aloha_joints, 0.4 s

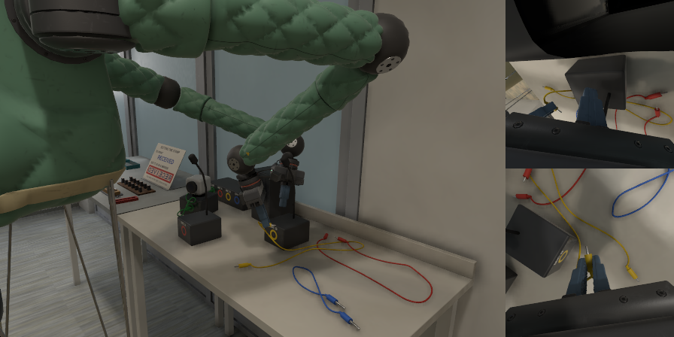R joints 90 15 -129 110 -118 72 -27, 628 -11 109, 24 -26 -93, -73 -68 0, 11. L joints 74 28 -100 82 102 -75 113, 762 50 122, -37 -18 -91, 84 -48 -24, 0. Torso joints 889. Base. Camera -88 -784 539, 63 74 -24, 76 -65 0
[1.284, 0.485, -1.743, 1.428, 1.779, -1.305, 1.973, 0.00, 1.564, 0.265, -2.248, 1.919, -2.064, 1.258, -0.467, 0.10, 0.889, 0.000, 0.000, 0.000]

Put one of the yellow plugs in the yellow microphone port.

[1.288, 0.487, -1.742, 1.433, 1.781, -1.308, 1.976, 0.00, 1.564, 0.336, -2.239, 1.968, -2.240, 1.159, -0.910, 0.00, 0.885, 0.000, 0.000, 0.001]
